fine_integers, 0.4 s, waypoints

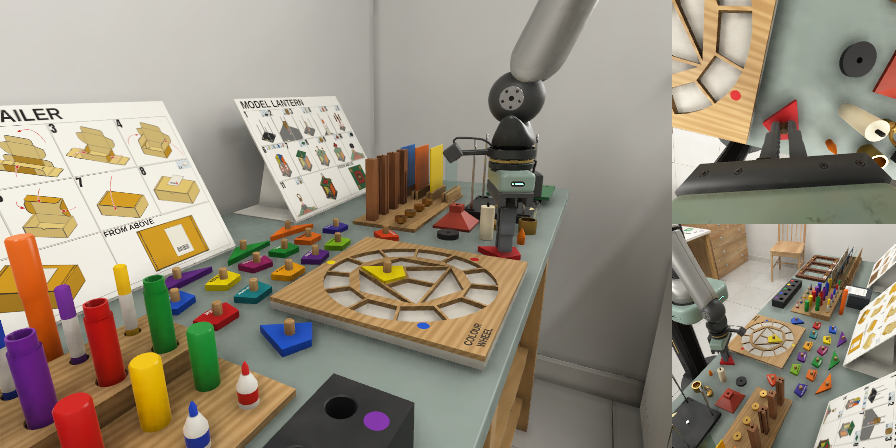R 387 -193 807, 0 0 -100, 35 -94 0, 11. Base. Camera 284 486 1040, 50 -81 -29, -86 -52 -3
38735,-19346,80737,-30867,-5628,33,1076,0,0,0

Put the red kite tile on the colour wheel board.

39741,-17457,85191,-31349,-1835,-7,0,-2,-8,0
